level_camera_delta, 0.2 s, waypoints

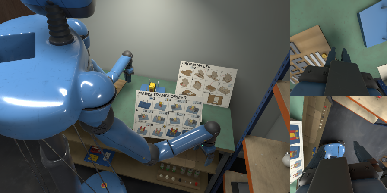R 344 955 628, 0 100 0, 38 0 -93, 94. L -100 982 1334, 0 100 0, 65 0 -76, 23. Base. Camera 1936, 3 65 76, 100 -4 0

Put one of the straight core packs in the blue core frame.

R500500500 L436517516500466500500 B500500500
